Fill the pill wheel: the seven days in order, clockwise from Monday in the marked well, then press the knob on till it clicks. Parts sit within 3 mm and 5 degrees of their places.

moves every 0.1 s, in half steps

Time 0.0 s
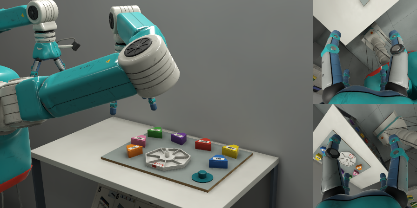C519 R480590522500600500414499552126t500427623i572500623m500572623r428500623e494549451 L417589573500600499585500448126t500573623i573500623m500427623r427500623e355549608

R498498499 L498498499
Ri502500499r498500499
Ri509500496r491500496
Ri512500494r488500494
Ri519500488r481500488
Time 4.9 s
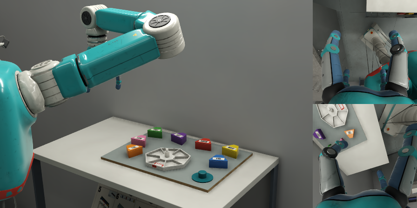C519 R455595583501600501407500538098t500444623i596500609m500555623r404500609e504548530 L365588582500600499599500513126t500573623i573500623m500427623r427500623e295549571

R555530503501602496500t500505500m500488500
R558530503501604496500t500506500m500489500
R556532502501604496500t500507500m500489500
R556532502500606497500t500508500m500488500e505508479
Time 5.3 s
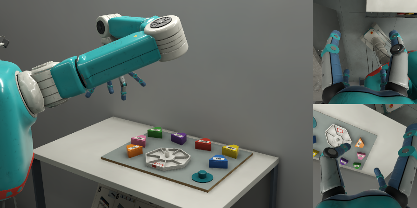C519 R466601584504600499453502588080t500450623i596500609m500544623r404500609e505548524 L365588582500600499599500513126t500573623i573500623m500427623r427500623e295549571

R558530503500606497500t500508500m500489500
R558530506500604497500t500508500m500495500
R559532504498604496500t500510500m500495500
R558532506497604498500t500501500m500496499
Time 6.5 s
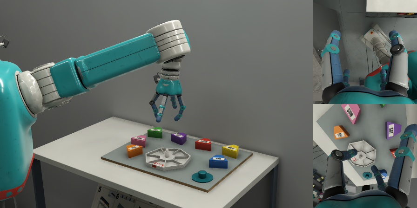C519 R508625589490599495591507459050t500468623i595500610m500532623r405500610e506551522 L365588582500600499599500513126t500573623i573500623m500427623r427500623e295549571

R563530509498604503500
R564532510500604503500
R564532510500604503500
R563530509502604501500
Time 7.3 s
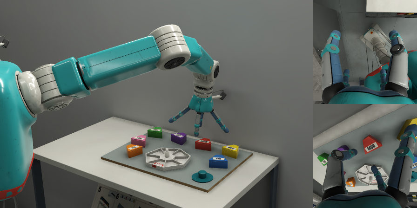C519 R533638594490599513471510405050t500468623i595500610m500532623r405500610e506555528 L365588582500600499599500513126t500573623i573500623m500427623r427500623e295549571

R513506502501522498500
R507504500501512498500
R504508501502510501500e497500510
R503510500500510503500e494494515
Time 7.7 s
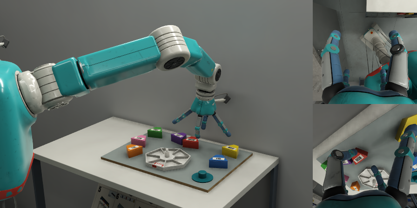C519 R535641594491599514462510408050t500468623i595500610m500532623r405500610e506556530 L365588582500600499599500513126t500573623i573500623m500427623r427500623e295549571

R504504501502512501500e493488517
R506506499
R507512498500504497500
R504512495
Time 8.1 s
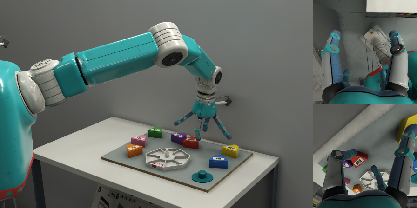C519 R536643595493599515458511410050t500468623i595500610m500532623r405500610e505555533 L365588582500600499599500513126t500573623i573500623m500427623r427500623e295549571

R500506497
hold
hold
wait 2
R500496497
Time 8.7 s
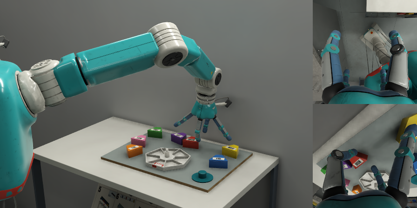C519 R536643595493599515458511410050t500468623i595500610m500532623r405500610e505555533 L365589583500600499599500513126t500573623i573500623m500427623r427500623e295549571

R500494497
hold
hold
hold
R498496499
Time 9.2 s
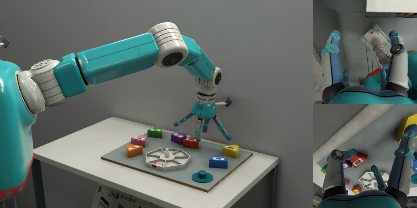C519 R535643595493599515458511410050t500468623i595500610m500532623r405500610e505555533 L365589583500600499599500513126t500573623i573500623m500427623r427500623e295549571

R497496498 L501498498 B503500497
R498498493500498500500 L504498498500502500500 B507500493
R497500490 L507498500 B509500489
R499498484 L510498500500502500500 B511500485
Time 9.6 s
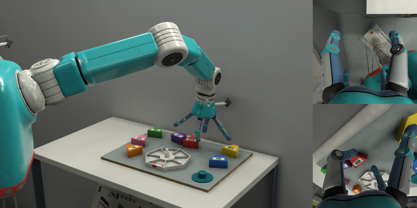C519 R536643594493599515457510410050t500468623i595500610m500532623r405500610e505555532 L367589586500600499599500511126t500573623i573500623m500427623r427500623e296549574

R500496480 L512496494500504500500 B512499485
R497498488502498501500 B511499487
R493498502500496500500 L501498498500500500500 B509498491
R492496511500496500500 L497498500 B505498494
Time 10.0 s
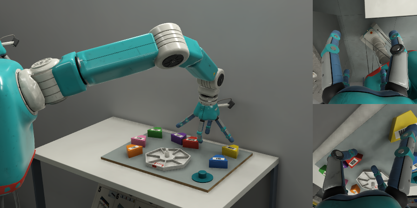C519 R537643591493599515456510411050t500468623i595500610m500532623r405500610e506555529 L370589590500600499600500506126t500573623i573500623m500427623r427500623e299549581

R492496514500496500500 L494496498502498501500
R492498514 L494496495502496501500
R494498515500498500500 L494496498
R497498510
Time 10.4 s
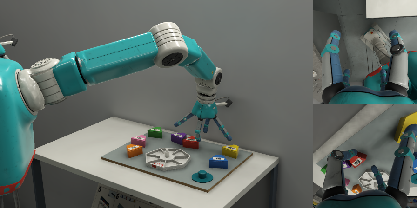C519 R536643594493599515457510410050t500468623i595500610m500532623r405500610e505554532 L369588590500600499600500508126t500573623i573500623m500427623r427500623e299549582

R498498503 L497498500
L498498496500498500500
hold
R500496500
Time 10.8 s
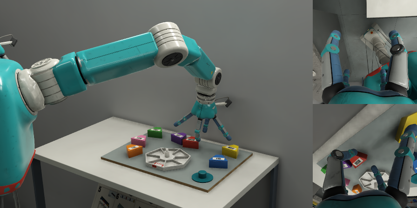C519 R535643594493599515457511410050t500468623i595500610m500532623r405500610e505554532 L369589590500600499600500509126t500573623i573500623m500427623r427500623e298549582

hold
hold
R500488497 B500500500
R498480499500498500500e498492496
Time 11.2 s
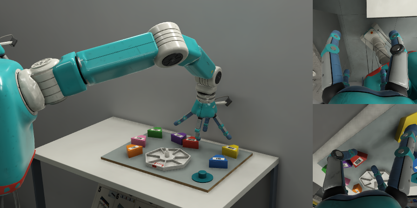C519 R536642594493599515457511410050t500468623i595500610m500532623r405500610e505554532 L369589590500600499600500509126t500573623i573500623m500427623r427500623e298549582

R495478496500484500500
R492480494500466500500
R490490487500442497500
R488494486500422497500e504506495
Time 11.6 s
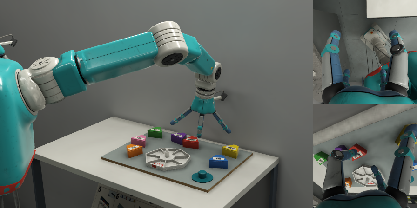C519 R533639593490599512489511401050t500468623i595500610m500532623r405500610e505554530 L369589590500600499600500509126t500573623i573500623m500427623r427500623e298549582

R485496487500406497500e504508498
R483498485501396496500
R481498486502392497500
R480496487504390498500
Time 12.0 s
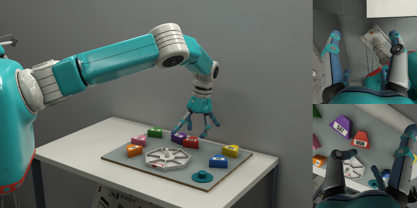C519 R530639590487599502563510423050t500468623i595500610m500532623r405500610e506555530 L369589590500600499600500509126t500573623i573500623m500427623r427500623e298549582

R481496486504390498500
R481498486504392498500
R482498487504392498500
R484496488503392500500
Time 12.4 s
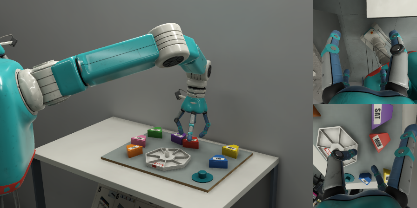C519 R526639587489599495599510494050t500468623i595500610m500532623r405500610e506554529 L369589590500600499600500509126t500573623i573500623m500427623r427500623e298549582

R484496491504392501500
R486498492503390502500
R489498494503390502500
R490498497503392502500
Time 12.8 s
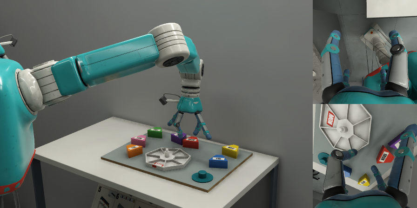C519 R523639586495599490571511569050t500468623i595500610m500532623r405500610e506554528 L369589590500600499600500509126t500573623i573500623m500427623r427500623e298549582

R493498500503392502500
R494498501502392504500
R496498505502392504500
R498498509501392506500
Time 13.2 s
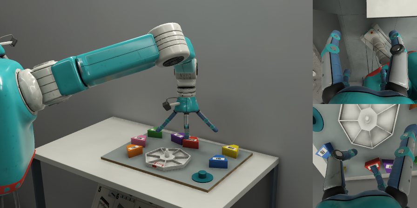C519 R522639586500599490508510599050t500468623i595500610m500532623r405500610e506554528 L369589590500600499600500509126t500573623i573500623m500427623r427500623e298549582

R500498510499390504500
R503498512499390502500
R504496515500392503500
R507496515498392503500
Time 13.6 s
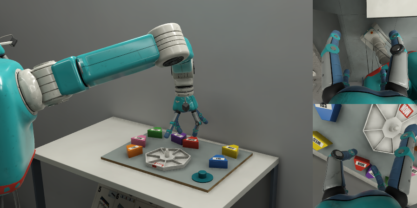C519 R523639590506599492425510566050t500468623i595500610m500532623r405500610e506554529 L369589590500600499600500509126t500573623i573500623m500427623r427500623e298549582

R508498516496390502500
R509498519497390500500e494496511
R509498519497392500500
R509494522497382500500
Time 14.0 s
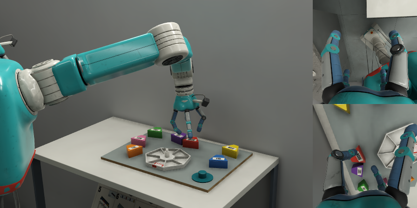C519 R525639594511599496401511490050t500468623i595500610m500532623r405500610e505554531 L369589590500600499600500509126t500573623i573500623m500427623r427500623e298549582

R510498520496386499500
R511498518497392498500
R510498517498400499500
R508498516498412499500
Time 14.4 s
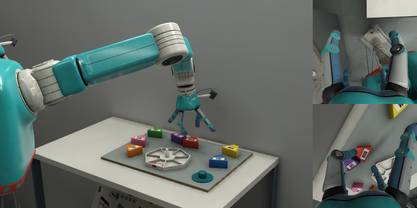C519 R527639599512599503437510423050t500468623i595500610m500532623r405500610e505554532 L369589590500600499600500509126t500573623i573500623m500427623r427500623e298549582

R506504512498434499500
R506512509501454498500
R504518505501476498500
R500518500
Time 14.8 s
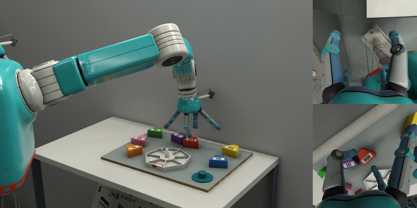C519 R528642600512599506462510408050t500468623i595500610m500532623r405500610e505555534 L369589590500600499600500509126t500573623i573500623m500427623r427500623e298549582

R500510497
hold
hold
hold
R498506499
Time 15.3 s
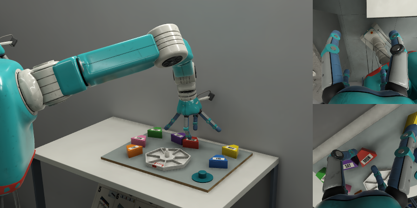C519 R528643600512599506462510408050t500468623i595500610m500532623r405500610e505555535 L369589590500600499600500509126t500573623i573500623m500427623r427500623e298549582

R497516500
R499524502
R500526500
R500520497e497500515
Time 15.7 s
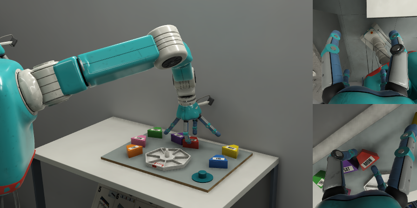C519 R527648601512599506462510408050t500468623i595500610m500532623r405500610e505557537 L369589590500600499600500509126t500573623i573500623m500427623r427500623e298549582

R501510498
R500502500
hold
hold
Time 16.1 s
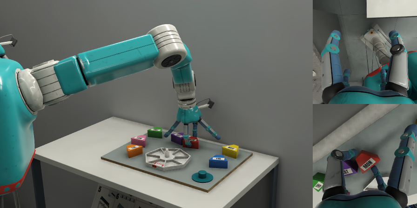C519 R527650600512599506462510408050t500468623i595500610m500532623r405500610e505557539 L369589590500600499600500509126t500573623i573500623m500427623r427500623e298549582

hold
Rt500508500m500495500
Rt500510500
Rt500505500m500495500
Rt500504500m500494500
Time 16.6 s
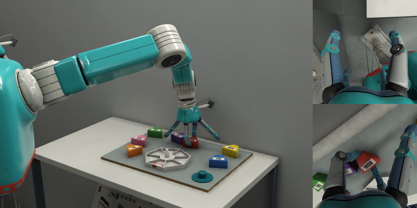C519 R527650600512599506462510408040t500475623i595500610m500528624r405500610e505557539 L369589590500600499600500509126t500573623i573500623m500427623r427500623e298549582

Rt500503499i501500499m500494498r499500499
Rt500506497i498500501m500491496r502500501
Ri496500504r504500504
R500496500t500508498i495500504m500490497r505500504
R500488500t500507498i496500503r504500503
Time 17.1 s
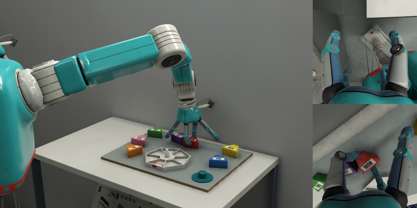C519 R527650600512599506462510408038t500476623i590500614m500527623r410500614e505557539 L369589590500600499600500509126t500573623i573500623m500427623r427500623e298549582

R500476500i497500502r503500502
R500460497i496500502r503500502
R500446497i496500502r504500502
R493442490i495500503r504500502
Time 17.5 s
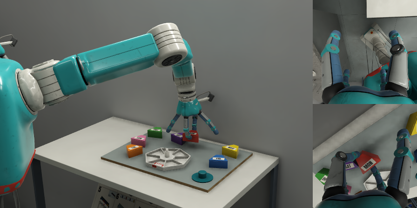C519 R528642601512599506462511408038t500476623i585500617m500527623r414500616e505555535 L369589590500600499600500509126t500573623i573500623m500427623r427500623e298549582

R481452476499504502500i494500503r504500503
R463468455499508502500i495500503r505500503
R447486434500512500500
R434496414500516500500i498500501r500500499
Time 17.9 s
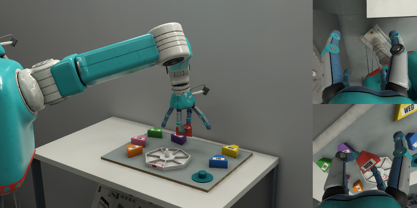C519 R520635591513599505457510410038t500476623i580500620m500527623r419500620e506553522 L369589590500600499600500509126t500573623i573500623m500427623r427500623e298549582

R425498403500520500500r501500500e496502408
R422498403500520500500e492506407
R427500411499518502500
R439502428499514502500
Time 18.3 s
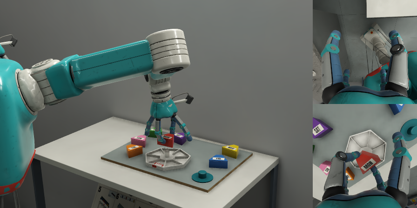C519 R504635571513599504444511418038t500476623i579500620m500527623r420500619e505553502 L369589590500600499600500509126t500573623i573500623m500427623r427500623e298549582

R458508446499510502500
R474512468499506502500
R490514487
R498512496500502500500
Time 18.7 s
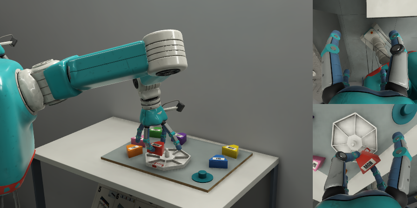C519 R498638563513599503440510421038t500476623i579500620m500527623r420500620e503553497 L369589590500600499600500509126t500573623i573500623m500427623r427500623e298549582

hold
hold
hold
R502504501499498502500
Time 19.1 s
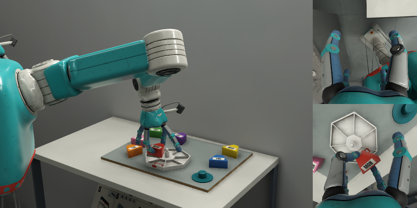C519 R498639563513599503440510421038t500476623i579500620m500527623r420500620e503553498 L369589590500600499600500509126t500573623i573500623m500427623r427500623e298549582

R502514504
R503520502499498502500
R502524501
R500522500
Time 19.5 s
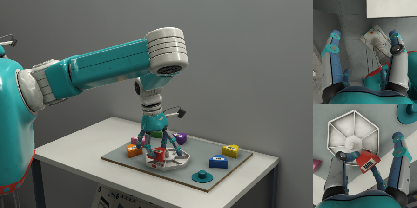C519 R498644564512599502441509420038t500476623i579500620m500527623r420500620e504552501 L369589590500600499600500509126t500573623i573500623m500427623r427500623e298549582

R501518498
R501514498
R498512499
R498510499e502506507
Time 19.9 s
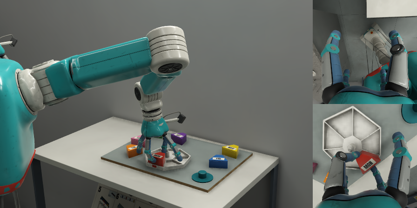C519 R498648564512599502441509420038t500476623i579500620m500527623r420500620e505552504 L369589590500600499600500509126t500573623i573500623m500427623r427500623e298549582

R500508500e502506507
Re502504501
hold
hold
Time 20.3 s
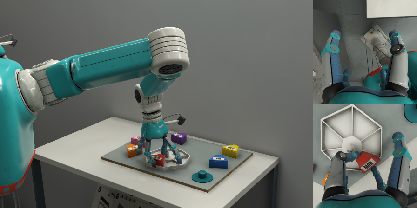C519 R498649564512599502441509420038t500476623i579500620m500527623r420500620e505553505 L369589590500600499600500509126t500573623i573500623m500427623r427500623e298549582

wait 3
R501500498
hold
hold
Rt500505499m500492498
Rt500502499m500497499
Rt500499500m500501500
Rt500498500m500502500
Rt500497500m500503500
Rt500497500m500503500
hold
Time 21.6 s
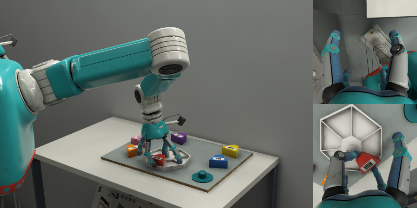C519 R498649563512599502441509420044t500473623i579500620m500531623r420500620e505553505 L369589590500600499600500509126t500573623i573500623m500427623r427500623e298549582

Rt500497500m500501500
R500496500
R500488500m500499500
R500476500t500498500
R501464498
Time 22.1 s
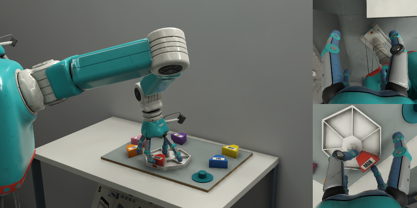C519 R498647564512599502441509420047t500471623i579500620m500531623r420500620e505553503 L369589590500600499600500509126t500573623i573500623m500427623r427500623e298549582

R498458499500498500500t500499500i508500495r492500495
R490462507498486499500i513500492r489500493
R480472520498468499500i513500491r489500493
R468484533498446496500i510500493r492500494
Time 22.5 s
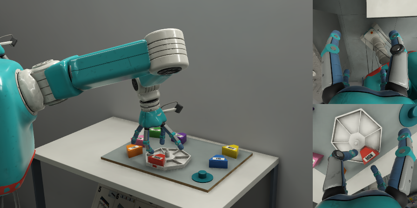C519 R496639566513599503450509414047t500470623i589500614m500531623r411500614e504553501 L369589590500600499600500509126t500573623i573500623m500427623r427500623e298549582

R456492547499426494500r493500495
R447496555499410494500i504500497
R443498560502402494500
R446498557504406495500r499500499
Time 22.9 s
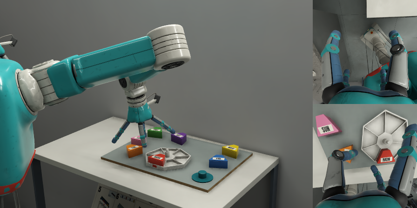C519 R485639578512599511513510401047t500470623i595500609m500531623r404500609e506552513 L369589590500600499600500509126t500573623i573500623m500427623r427500623e298549582

R453498550504418495500i501500499
R464506538502438497500
R477514525501458498500
R488518513503478500500
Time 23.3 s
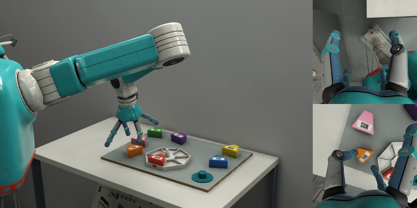C519 R477641587508598518558510419047t500470623i596500608m500531623r404500609e506553523 L369589590500600499600500509126t500573623i573500623m500427623r427500623e298549582

R496518502
R500510497500500500500
hold
hold
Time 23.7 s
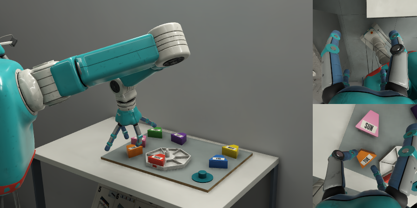C519 R476643587507598518561510421047t500470623i596500608m500531623r404500608e506553525 L369589590500600499600500509126t500573623i573500623m500427623r427500623e298549582

hold
hold
R501496498
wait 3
R498506499t500498500m500502499
R498516499500498500500
